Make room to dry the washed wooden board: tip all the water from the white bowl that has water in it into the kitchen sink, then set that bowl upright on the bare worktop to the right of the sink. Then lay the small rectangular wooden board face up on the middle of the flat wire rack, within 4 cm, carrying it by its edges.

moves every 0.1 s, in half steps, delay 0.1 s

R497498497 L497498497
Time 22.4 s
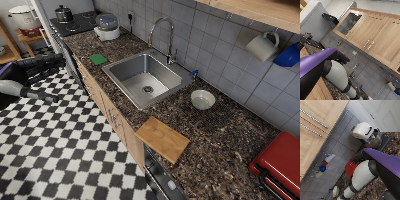C547 R589586226491512599595532505168t526482716i537682718m507683719r478684713l451681680e549669088 L405599369597511521518528406168t526518716i537318718m507317719r478316713l451319680e322673223

hold
Li501500500m501500500r500518502l500504502
Li503500500m502500500r501572489l503539511
Li504500500m503500500r503602448l510593492
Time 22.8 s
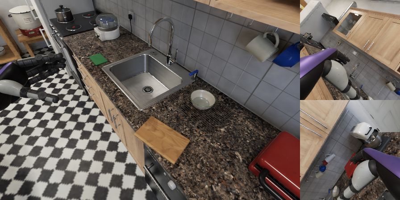C547 R589586226491512599595532505168t526482716i537682718m507683719r478684713l451681680e549669088 L405599369597511521518528406168t526518716i538318718m508317719r478348714l452332686e322673223

Lm503500500r504584408l513604443
Lr503536422l508563421
Lr501505461l502515441
Ll500498479
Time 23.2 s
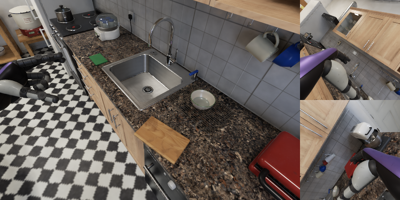C547 R589586226491512599595532505168t526482716i537682718m507683719r478684713l451681680e549669088 L405599369597511521518527405168t526519716i541318718m511317719r482430619l462434613e322673223

Lr501500497
L511504502500500500500l501500497
L536510506497500503500
L564516511496500507500l501500497
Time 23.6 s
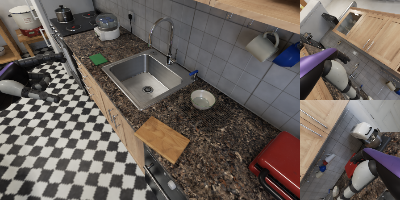C547 R588586226491512599595532505168t526482716i537682718m507683719r478684713l451681680e549669088 L407599370597512521517527405168t526519716i541318718m511317719r483430616l463433608e323673224

L588520514495500509500l501499498
L600524517493498510500
L604526518493498510500l500499498e577526570
L604524518493498510500e587526571
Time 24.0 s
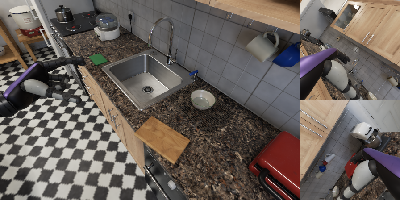C547 R589586226491512599595532505168t526482716i537682718m507683719r478684713l451681680e549669088 L430606374596519520515523404168t526519716i541318718m511317719r483430616l463432605e332676235

L604524518493498513500e589520572
L602524517493498513500e593516571
L602524517493500513500e597514569
L604524518493500513500e598510568
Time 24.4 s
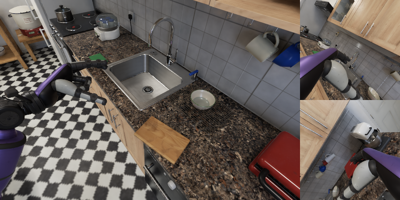C547 R589586226491513599595532504168t526482716i537682718m507683719r478684713l451681680e549669088 L453612378594528519514519403168t526519716i541318718m511317719r483430616l463432604e348680246

L605524519493498510500e600506563
L605524519493498510500e599502558
L604524518495500511500e602498555
L605524516495500511500e603494550
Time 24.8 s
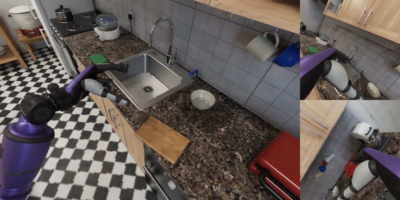C547 R589586226491512599595532504168t526482716i537682718m507683719r478684713l451681680e549669088 L476619383592536517513515402168t526519716i541318718m511317719r483430616l463432604e366681256

L605526516492498512500e603490548
L607524518493498510500
L605522519495498511500
L605524519495498511500
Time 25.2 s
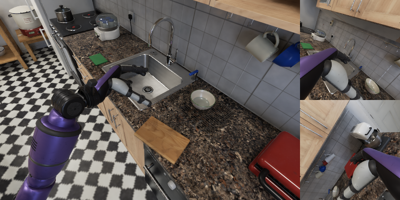C547 R589586226491512599595532504168t526482716i537682718m507683719r478684713l451681680e549669088 L496625386589543516512511401168t526519716i541318718m511317719r483430616l463432604e380679263

L607524518493498510500e574472553
L605524516493498510500e557468562
L602524519495498509500e574466550
L603524519495500509500
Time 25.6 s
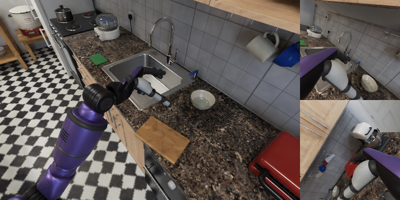C547 R588586226491512599595532505168t526482716i537682718m507683719r478684713l451681680e549669088 L519631391585551514512507401168t526519716i541318718m511317719r483430616l463432604e394674273

L607524518493498510500
L604522518495498511500e578454546
L601522515496498510500e560450553
L581520516496496507500e561456538
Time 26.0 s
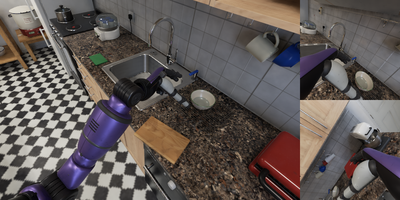C547 R589586226491512599595532505168t526482716i537682718m507683719r478684713l451681680e549669088 L545638396580559509511501401168t526519716i541318718m511317719r483430616l463432604e413664284

L561514511499496504500
L537504504500498503500
hold
hold
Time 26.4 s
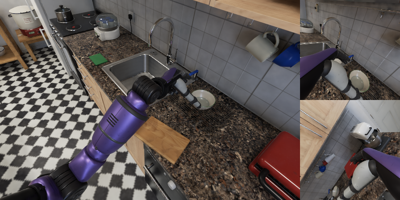C547 R589586226491512599595532505168t526482716i537682718m507683719r478684713l451681680e549669088 L554640397578562509512500401168t526519716i541318718m511317719r483430616l463432604e420660287

hold
hold
hold
hold
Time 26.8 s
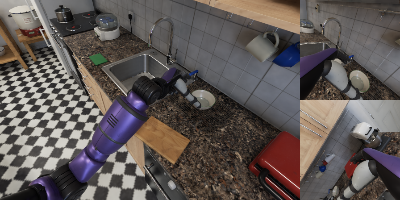C547 R589586226491512599595532505168t526482716i537682718m507683719r478684713l451681680e549669088 L554641397578562510512500401168t526519716i541318718m511317719r483430616l463432604e420660286

hold
R499498499
hold
hold
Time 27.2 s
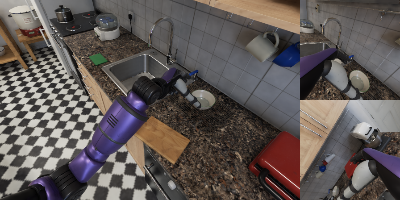C547 R589586226491512599595532505168t526482716i537682718m507683719r478684713l451681680e549669088 L554641397578562510512500401168t526519716i541318718m511317719r483430616l463432604e420660286

L497496497
L501500499t500495501i500508501m500505500
L514514502t500489502m500512500
L530530503t500492501i501507500m500512500e523488505
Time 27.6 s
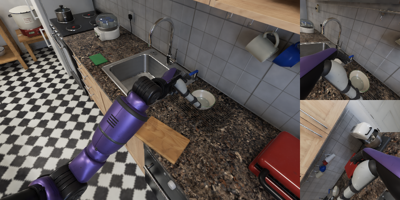C547 R589586226491512599595532505168t526482716i537682718m507683719r478684713l451681680e549669088 L555642398578562509512500401162t527513717i541325719m511323719r483430616l463432604e420660286

L543542504t500494500i501505500m500505500e511482521
L546544507500498497500t500499500i500501500e513480521
L540540507t500491501i500505501m500504500r500499497l501499498e527482509
L534536505t500499500i500501500m500501500r500499500l501500500
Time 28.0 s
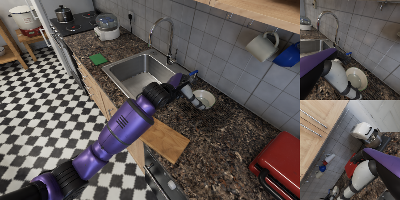C547 R589586226491512599595532505168t526482716i537682718m507683719r478684713l451681680e549669088 L565652399578562509511500401150t526506718i542329720m511329719r483430615l463432604e421658288

L528530502t500493501i500504500m500504500r500499498l500500498
L526526502t500503499i500499499m500499500r500500501l500500501
L523524502i500499500l500500501e520478513
L518520501e508476527
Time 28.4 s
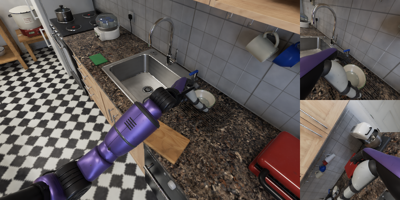C547 R589586226491512599595532505168t526482716i537682718m507683719r478684713l451681680e549669088 L572659400578561509511500401147t526505718i542331719m511331719r483430615l463431604e424657288

L507508501e511480521
L500500500
hold
hold
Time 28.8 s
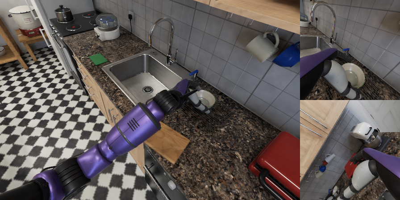C547 R589586226491512599595532505168t526482716i537682718m507683719r478684713l451681680e549669088 L573660400579561510512500401149t526506717i542330720m511330719r483430615l463432604e423656290

Lt500494500i500504500m500505500
hold
Lt500494500i500504500m500505500
Lt500494500i500504500m500505500
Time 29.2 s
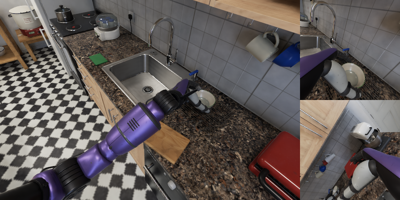C547 R589586226491512599595532505168t526482716i537682718m507683719r478684713l451681680e549669088 L573660400579561510512500401138t527500717i542335720m511335719r483430615l463432604e423656290

Lt500494500i500504500m500505500
Lt500494500i500504500m500505500
Lt499500500i500504500m500505500
Lt500501500i500504500m500505500
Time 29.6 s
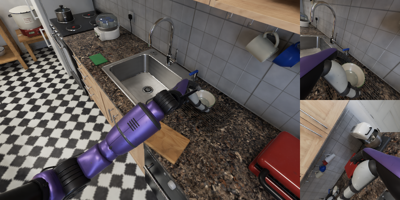C547 R589586226491512599595532505168t526482716i537682718m507683719r478684713l451681680e549669088 L573660400579561510512500401127t526494717i541340720m511342719r483430615l463432604e423656290

Li500504500m500505500
Li500504500m500505500
Li500504500m500505500
Li500499500m500505500
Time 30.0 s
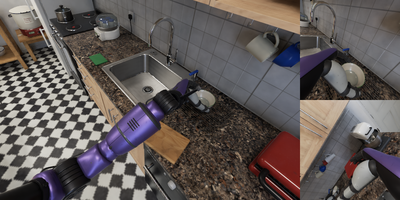C547 R589586226491512599595532505168t526482716i537682718m507683719r478684713l451681680e549669088 L573660400579561510512500401123t526496717i541344719m511348719r483430615l463432604e423656290

Li500499500m500505500
Lm500505500
Lm500505500
Lm500505500
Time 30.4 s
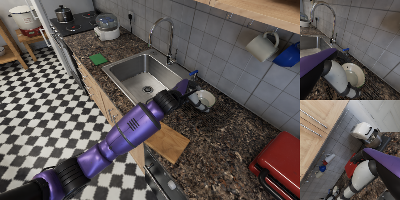C547 R589586226491512599595532505168t526482716i537682718m507683719r478684713l451681680e549669088 L573660400579561510512500401121t526496717i541343719m511354719r483430615l463432604e423656290

Lt500493501i500503500m500502500r499500499l501500499
Lt500483501i500507500m500505499r499499495l501499496
Lt501475500i499511500m500509498r500500495
Lt501476500m500511498r500500495l501499496
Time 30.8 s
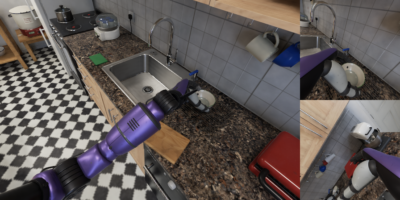C547 R589586226491512599595532505168t526482716i537682718m507683719r478684713l451681680e549669088 L573660400579561510512500401116t526492718i542344719m511354719r483429611l463431601e423656290

L497494500t501477500i499513501m500513498r500499495l501499496
L497480500r500499495l501499496
L497464500i499513500r500499495l501499496
L499450499r500499495l500499496
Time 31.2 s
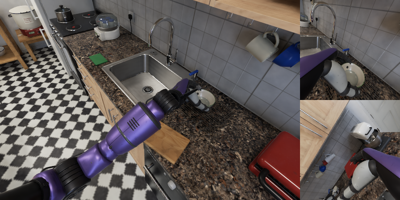C547 R589586226491512599595532505168t526482716i537682718m507683719r478684713l451681680e549669088 L573658401579561510512500401115t525491718i541344720m511354719r483429606l463429596e423656291

L498446496
L497452497t503477500r499499495l500499496
L499464499
L499480499r499498497l500499497
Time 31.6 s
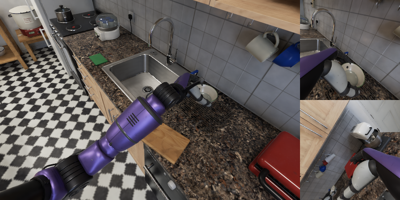C547 R589586226491512599595532505168t526482716i537682718m507683719r478684713l451681680e549669088 L573648400578561510513500401115t526491718i541344719m511354719r483428600l462428591e425653293

L499490499
Lr500497498
hold
hold
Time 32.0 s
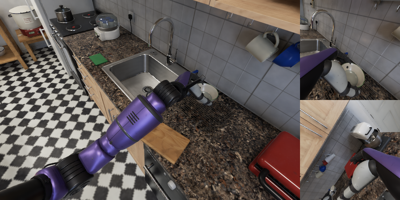C547 R589586226491512599595532505168t526482716i537682718m507683719r478684713l451681680e549669088 L573648400578561510512500401115t526491718i541344719m511354719r483426598l462427589e426653293

hold
hold
L497494497
hold
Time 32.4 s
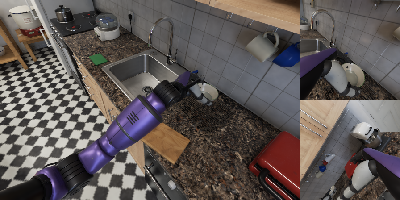C547 R589586226491512599595532505168t526482716i537682718m507683719r478684713l451681680e549669088 L573648400579561510512500401115t526491718i541344719m511354719r483425598l462427589e426653293

hold
hold
L478492512500504500500
L454488528500508500500e476482538
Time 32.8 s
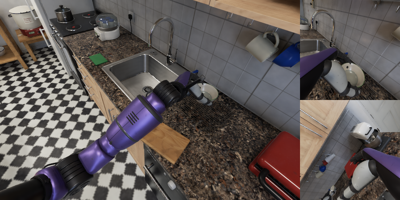C547 R589587226491512599595532505168t526482716i537682718m507683719r478684713l451681680e549669088 L572647401578561509511500401115t526491718i541345719m511354719r483425598l462427589e424653294

L428482548500512500500e452478554
L414480559499514499500e441472560
L407480567499516499500
L405482567499516499500
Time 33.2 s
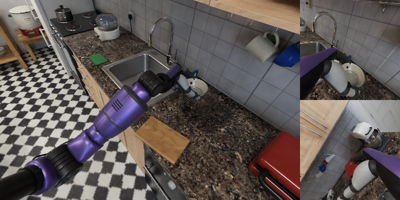C547 R589586226491512599595532505168t526482716i537682718m507683719r478684713l451681680e549669088 L556645412579562502502500400115t526491718i541345719m511354719r483425598l462427589e409650304

L402484567500516500500
L402488567500516500500
L403492568500514500500
L403496568499512499500
